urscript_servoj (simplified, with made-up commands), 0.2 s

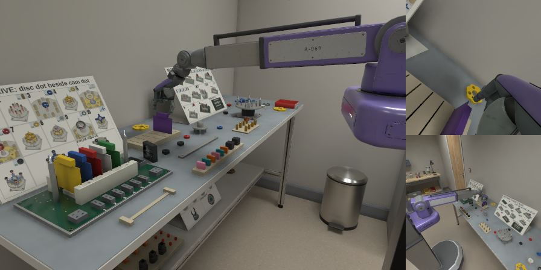R joints 15 83 185 4 -46 -4, 804 -172 125, 1 2 -100, 98 -20 0, 43, tips 15 5 122, 15 89 122, 6 36 86, -9 32 78, -18 32 70. Torso joints 704. Base. Camera 284 866 394, 30 -90 -32, -95 -32 2
servoj([0.2566, 1.4512, 0.185, 0.0627, -0.8022, -0.0734])
rq_move(136)
set_thumb([0.015, 0.005, 0.122])
set_index([0.015, 0.089, 0.122])
set_middle([0.006, 0.036, 0.086])
set_ring([-0.009, 0.032, 0.078])
set_little([-0.018, 0.032, 0.070])
set_torso([0.704])
set_base([0.000, 0.000, 0.0000])

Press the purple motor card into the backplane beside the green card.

servoj([0.2609, 1.4296, 0.187, 0.0876, -0.7824, -0.0846])
rq_move(153)
set_thumb([0.015, 0.008, 0.122])
set_index([0.015, 0.084, 0.123])
set_ring([-0.009, 0.031, 0.077])
set_base([0.000, 0.000, 0.0001])
